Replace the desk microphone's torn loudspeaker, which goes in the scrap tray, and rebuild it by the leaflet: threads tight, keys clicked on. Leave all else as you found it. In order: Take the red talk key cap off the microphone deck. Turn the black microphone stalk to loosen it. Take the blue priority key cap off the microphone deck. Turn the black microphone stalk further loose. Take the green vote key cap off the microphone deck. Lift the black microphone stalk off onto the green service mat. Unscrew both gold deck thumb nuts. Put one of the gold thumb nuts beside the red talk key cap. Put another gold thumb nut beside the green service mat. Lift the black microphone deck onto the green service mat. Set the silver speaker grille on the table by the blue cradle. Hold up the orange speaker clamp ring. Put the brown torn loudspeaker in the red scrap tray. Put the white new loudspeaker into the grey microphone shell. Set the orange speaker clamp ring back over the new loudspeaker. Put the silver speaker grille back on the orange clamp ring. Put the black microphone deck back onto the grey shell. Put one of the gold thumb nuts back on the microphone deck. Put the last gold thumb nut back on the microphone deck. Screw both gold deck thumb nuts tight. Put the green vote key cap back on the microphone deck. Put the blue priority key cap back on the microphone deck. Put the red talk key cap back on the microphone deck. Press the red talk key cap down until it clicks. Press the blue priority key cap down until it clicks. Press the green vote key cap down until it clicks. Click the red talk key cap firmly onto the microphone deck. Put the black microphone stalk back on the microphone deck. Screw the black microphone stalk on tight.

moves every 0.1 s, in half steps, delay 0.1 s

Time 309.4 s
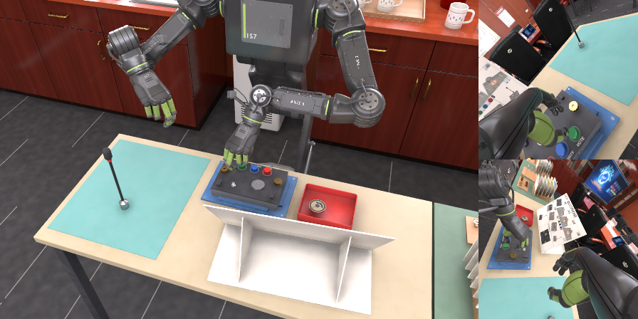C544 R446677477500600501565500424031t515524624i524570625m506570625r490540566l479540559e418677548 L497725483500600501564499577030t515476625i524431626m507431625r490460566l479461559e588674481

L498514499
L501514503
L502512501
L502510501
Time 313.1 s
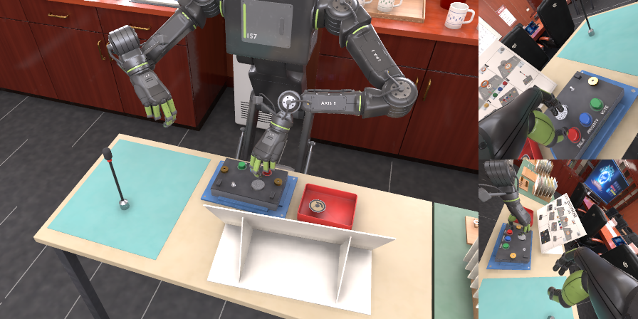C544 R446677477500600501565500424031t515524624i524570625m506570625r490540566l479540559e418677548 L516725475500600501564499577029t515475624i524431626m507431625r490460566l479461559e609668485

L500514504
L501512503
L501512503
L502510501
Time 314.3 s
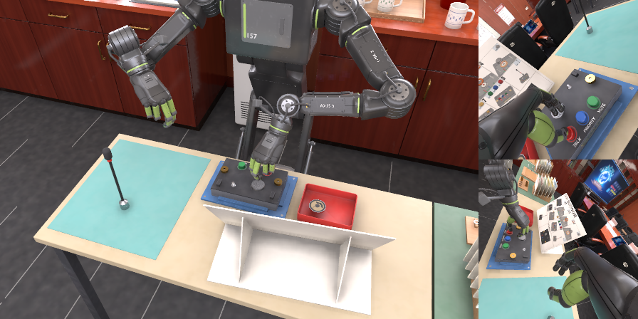C544 R446677477500600501565500424031t515524624i524570625m506570625r490540566l479540559e418677548 L516728476501600502564498577029t515475624i524431626m507431625r490460566l479461559e608670485

L503482504
hold
hold
hold
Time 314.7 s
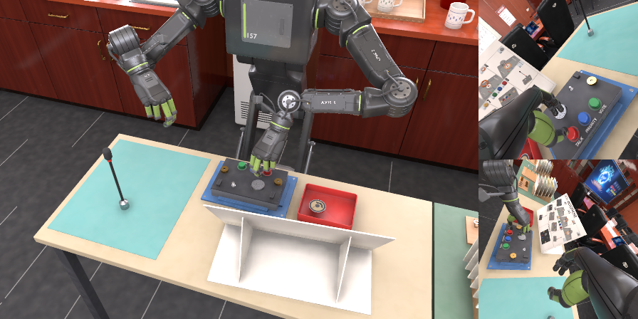C544 R447677477500600501565500424031t515524624i524570625m506570625r490540566l479540559e418677548 L517726476500600501564499577029t515475624i524431626m507431625r490460566l479461559e609668485

hold
hold
hold
L502504501
L504510500
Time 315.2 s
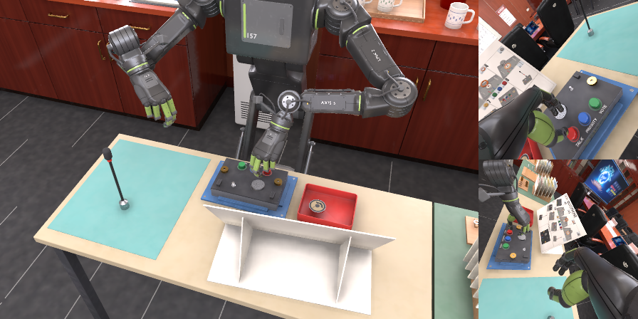C544 R446677477500600501565500424031t515524624i524570625m506570625r490540566l479540559e418677548 L516726476500600501564499577029t515475624i524431626m507431625r490460566l479461559e609668485

L504512500
L504512502
L501512503
L501510503
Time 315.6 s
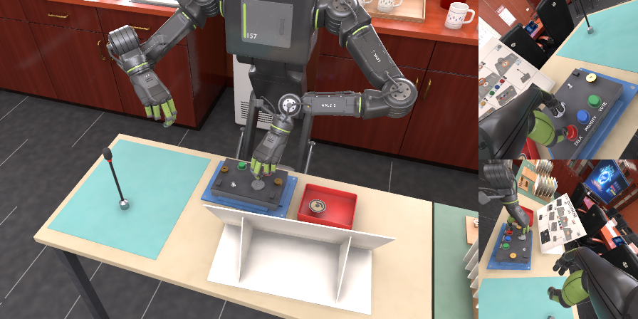C544 R446677477500600501565500424031t515524624i524570625m506570625r490540566l479540559e418677548 L517728476500600501564499577029t515475624i524431626m507431625r490460566l479461559e609669485

L502514501
L502518501
L504520502
L504518502
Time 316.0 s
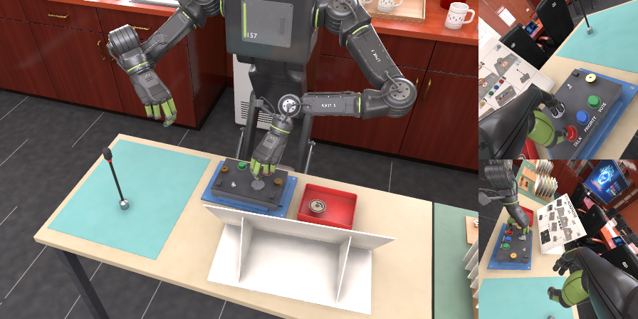C544 R447677477500600501565500424031t515524624i524570625m506570625r490540566l479540559e418677548 L517729476500600501564499577030t514476624i524431626m507431625r490460566l479461559e609670485

L504508502
L504498502t502499500
L504486502
L503478504
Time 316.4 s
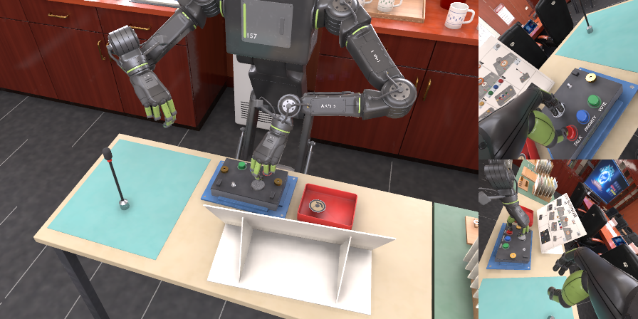C544 R446677477500600501565500424031t515524624i524570625m506570625r490540566l479540559e418677548 L517729475501600502564498577030t515476624i524431626m507431625r490460566l479461559e609670485

L501482503
Lt499500500
hold
hold
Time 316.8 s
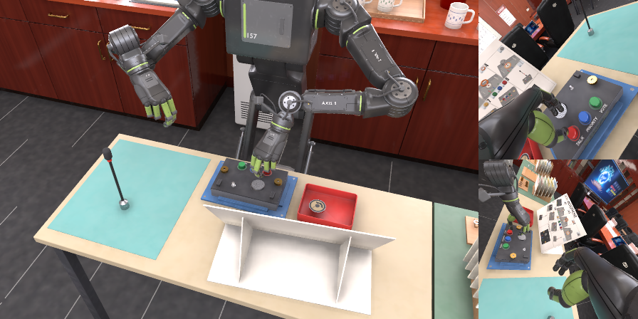C544 R447677477500600501565500424031t515524624i524570625m506570625r490540566l479540559e418677548 L517726476500600501564499577029t516475624i524431626m507431625r490460566l479461559e609669485

hold
hold
hold
L500502504
L499508506
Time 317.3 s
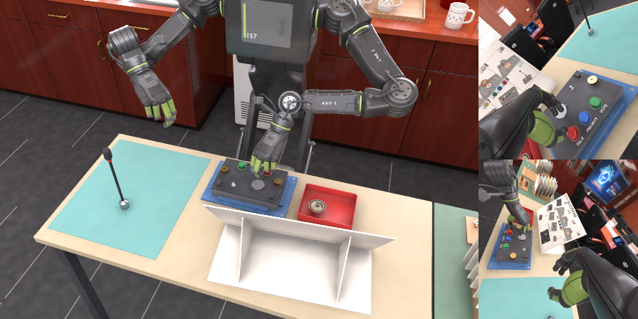C544 R446677477500600501565500424031t515524624i524570625m506570625r490540566l479540559e418677548 L517726475500600501564499577029t515475624i524431626m507431625r490460566l479461559e609669485

L500510504
L499510502
L500512500
L502512501
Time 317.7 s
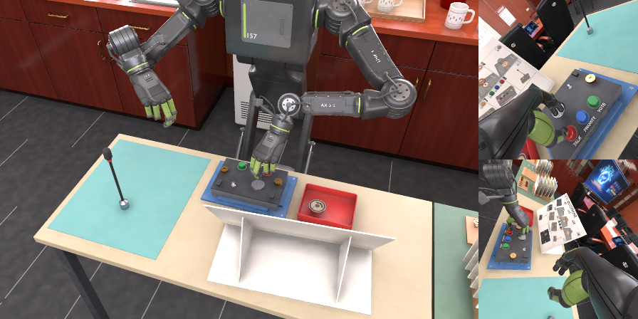C544 R446677477500600501565500424031t515524624i524570625m506570625r490540566l479540559e418677548 L517729476500600501564499577029t515475624i524431626m507431625r490460566l479461559e609670486

L504514502
L504518502
hold
L504518502t501500501e500502500
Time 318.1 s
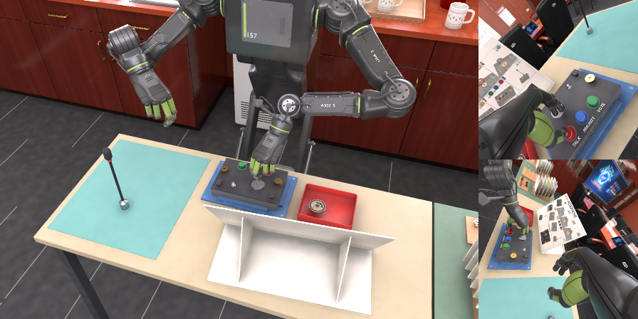C544 R447677477500600501565500424031t515524624i524570625m506570625r490540566l479540559e418677548 L516729476500600501564499577030t514476624i524431626m507431625r490460566l479461559e609671486

hold
hold
Lt502499501
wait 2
L503516504t503499501
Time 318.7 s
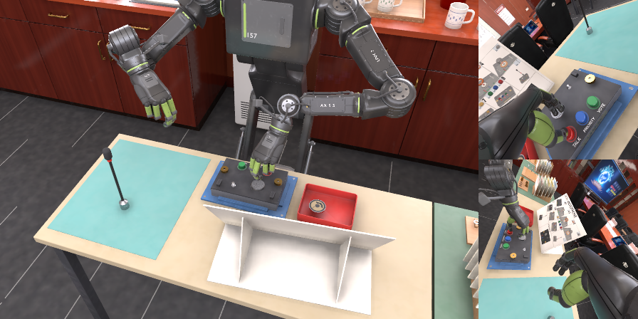C544 R447677477500600501565500424031t515524624i524570625m506570625r490540566l479540559e418677548 L516729476500600502564498577030t514476624i524431626m507431625r490460566l479461559e608670485

L501514503
L498512504t503499500
L497510505
Lt504498500
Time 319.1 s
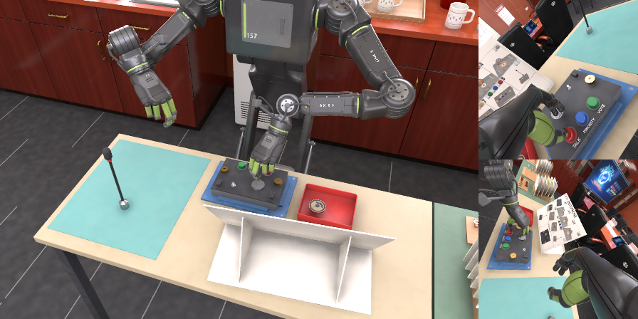C544 R447677477500600501565500424031t515524624i524570625m506570625r490540566l479540559e418677548 L516729476501600502564498577031t513477625i524431626m507431625r490460566l479461559e608670485

Lt505497500
Lt506497500
Lt506496500
Lt507496500
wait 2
L500502504t508496499
L502492505499502502500t508495499
